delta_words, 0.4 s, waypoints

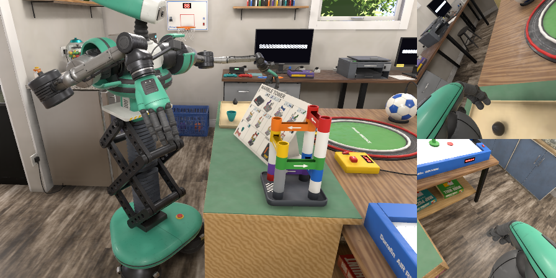R -107 264 723, 15 94 31, 36 24 -90, 96, tips 15 -12 123, 21 106 124, 4 106 125, -13 107 122, -28 104 102. L 402 423 1851, 0 100 0, -85 0 -52, 63, tips 15 -7 124, 24 -85 126, 7 -86 125, -10 -40 66, -22 -39 60. Base. Camera 1338, 0 38 92, 100 0 0

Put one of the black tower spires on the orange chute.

R down 1 near 1 tipaway 0 L near 1 tipaway 0 close 1t500500500i500500500m500500500r500500500l500499500 B470543501
